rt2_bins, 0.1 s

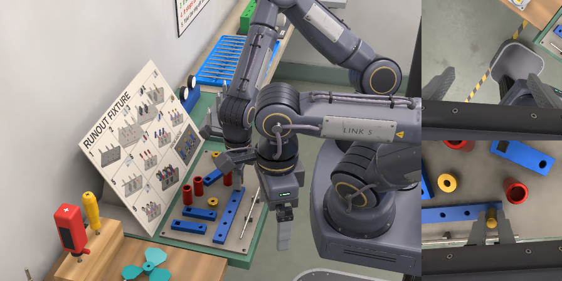R 367 47 849, 0 0 -100, -2 -100 0, 15. L 210 415 1110, 0 0 -100, 42 -91 0, 110. Base. Camera 102 1078 1775, 25 -76 -59, -96 -28 -4

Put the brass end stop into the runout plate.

0 128 128 131 128 128 128 255 128 128 128 128 128 128 0 128 128 128
